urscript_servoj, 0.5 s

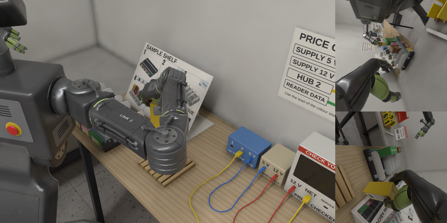R joints 87 124 -84 136 119 -54 -83, 274 -373 218, 47 -14 -87, 23 97 -4, 39, tips 15 19 124, 24 73 125, 6 73 125, -10 42 56, -22 42 51. L joints 83 71 -69 87 136 -82 -122, 477 306 287, 54 -38 -75, 57 82 0, 69, tips 15 -5 124, 24 -89 125, 6 -89 125, -10 -40 66, -22 -39 60. Torso joints 472. Base. Camera -616 -603 887, 78 17 -61, 21 -98 0
servoj([1.5219, 2.1628, -1.4679, 2.3816, 2.0775, -0.9369, -1.4450]) # right
rq_move(150) # right
set_thumb([0.015, 0.019, 0.124]) # right
set_index([0.024, 0.073, 0.125]) # right
set_middle([0.006, 0.073, 0.125]) # right
set_ring([-0.010, 0.042, 0.056]) # right
set_little([-0.022, 0.042, 0.051]) # right
servoj([1.4434, 1.2427, -1.2022, 1.5159, 2.3754, -1.4314, -2.1257]) # left
rq_move(71) # left
set_thumb([0.015, -0.005, 0.124]) # left
set_index([0.024, -0.089, 0.125]) # left
set_middle([0.006, -0.089, 0.125]) # left
set_ring([-0.010, -0.040, 0.066]) # left
set_little([-0.022, -0.039, 0.060]) # left
set_torso([0.472])
set_base([0.000, 0.000, 0.0000])

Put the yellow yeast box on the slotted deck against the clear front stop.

servoj([1.4588, 1.7494, -1.3621, 2.4292, 1.9720, -0.8937, -1.2271]) # right
rq_move(189) # right
set_thumb([0.016, 0.038, 0.120]) # right
set_index([0.023, 0.063, 0.123]) # right
set_middle([0.006, 0.064, 0.123]) # right
set_ring([-0.011, 0.042, 0.056]) # right
servoj([1.4432, 1.2423, -1.2023, 1.5148, 2.3758, -1.4318, -2.1265]) # left
set_thumb([0.015, -0.004, 0.124]) # left
set_index([0.024, -0.088, 0.125]) # left
set_middle([0.006, -0.090, 0.125]) # left
set_ring([-0.010, -0.040, 0.065]) # left
set_little([-0.021, -0.039, 0.060]) # left
set_base([0.000, 0.000, -0.0001])
